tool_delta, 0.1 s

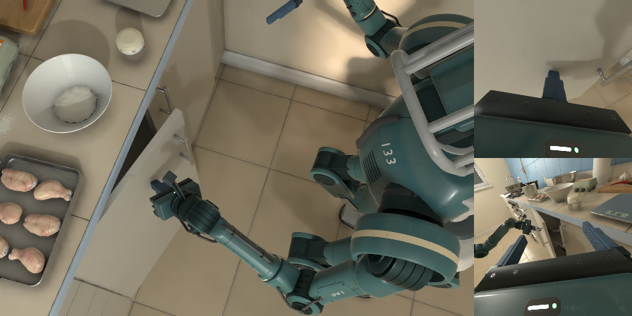R 39 927 728, -80 12 -59, -60 0 80, 110. L -205 1160 355, -62 59 53, 77 31 56, 0. Camera 1902, 0 94 35, 100 0 0

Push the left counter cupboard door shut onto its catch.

R500500500 L516488527503500498500
